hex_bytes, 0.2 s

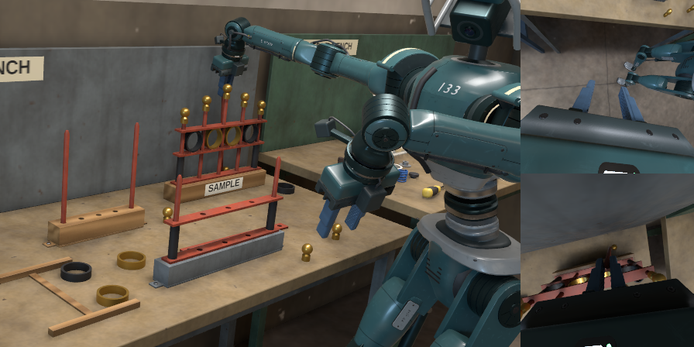R -65 405 2165, -12 95 29, 68 -14 72, 11. L 165 377 1025, -12 89 44, 84 -14 52, 44. Base. Camera 700, 3 29 96, 99 -12 0

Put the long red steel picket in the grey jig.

80085C80E7EF7F5809FFF800800800800800800992800800800
